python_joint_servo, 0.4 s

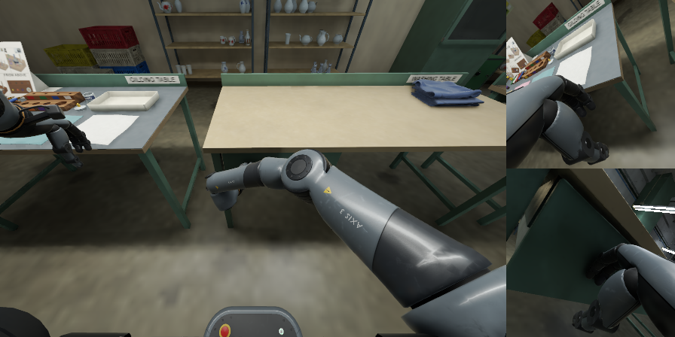R joints 88 -1 -116 52 -145 81 -49, 664 33 656, 58 -22 -79, 68 -41 61, 54, tips 17 11 124, 27 81 124, 6 82 124, -16 82 121. L joints 128 125 -118 108 -101 69 -146, 480 469 940, 0 1 -100, -90 -44 -1, 54, tips 17 -11 124, 27 -82 125, 6 -82 125, -16 -82 121. Torso joints 479. Base. Head 0 45. Camera 131 0 1236, 71 0 -71, 0 -100 0
right.servo_j([1.539, -0.019, -2.019, 0.912, -2.532, 1.417, -0.861])
right.gripper.move(0.054)
right.move_thumb(0.017, 0.011, 0.124)
right.move_index(0.027, 0.081, 0.124)
right.move_middle(0.006, 0.082, 0.124)
right.move_ring(-0.016, 0.082, 0.121)
left.servo_j([2.232, 2.184, -2.058, 1.891, -1.757, 1.197, -2.553])
left.gripper.move(0.054)
left.move_thumb(0.017, -0.011, 0.124)
left.move_index(0.027, -0.082, 0.125)
left.move_middle(0.006, -0.082, 0.125)
left.move_ring(-0.016, -0.082, 0.121)
torso.move(0.479)
base.move(0.000, 0.000, 0.000)
head.move(0.002, 0.787)

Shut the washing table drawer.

right.servo_j([1.534, -0.023, -2.018, 0.892, -2.535, 1.403, -0.871])
right.gripper.move(0.056)
right.move_index(0.027, 0.086, 0.125)
left.servo_j([2.232, 2.183, -2.059, 1.890, -1.757, 1.196, -2.553])
left.move_middle(0.006, -0.083, 0.125)
left.move_ring(-0.015, -0.082, 0.121)
